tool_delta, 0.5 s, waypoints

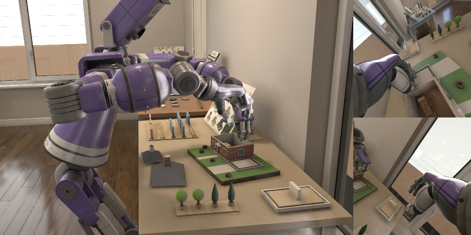R 168 275 968, 38 91 19, 81 -42 40, 34, tips 15 22 124, 24 71 126, 6 71 126, -10 40 66. L 254 472 1382, -1 100 -2, -37 2 93, 13, tips 15 -33 125, 24 -61 125, 7 -61 126, -10 -40 66. Base. Camera 592, -1 27 96, 100 2 0

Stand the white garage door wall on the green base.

R500500500500500500499t500500500i500500500r500500500 L529592479500499478504t500502500i500498500m500498500r500500500 B500500500
